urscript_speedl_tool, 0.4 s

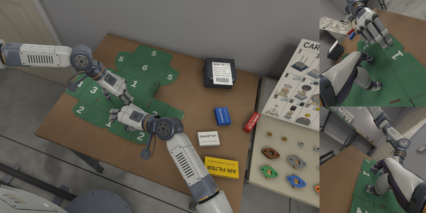R -138 679 310, -45 87 22, -78 -50 38, 43, tips 15 18 124, 24 76 125, 6 76 125, -10 40 66, -21 39 59. L -161 696 418, 1 100 1, -93 1 37, 73, tips 16 -4 125, 24 -93 125, 6 -91 125, -10 -40 67, -22 -39 60. Camera 1513, 1 87 49, 100 -1 0

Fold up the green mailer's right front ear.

speedl(in_tool([-0.003, 0.000, -0.003, 0.00, 0.00, 0.00]), a=5) # right
rq_move(141) # right
set_thumb([0.000, 0.000, 0.000]) # right
set_index([0.000, 0.000, 0.000]) # right
set_middle([0.000, 0.000, 0.000]) # right
set_ring([0.000, 0.000, 0.000]) # right
set_little([0.000, 0.000, 0.000]) # right
speedl(in_tool([0.000, 0.000, 0.000, 0.00, 0.00, 0.00]), a=5) # left
rq_move(57) # left
set_thumb([-0.001, 0.008, -0.001]) # left
set_index([0.000, 0.000, 0.000]) # left
set_middle([0.001, -0.003, 0.000]) # left
set_ring([0.000, 0.000, 0.000]) # left
set_little([0.000, 0.000, 0.000]) # left
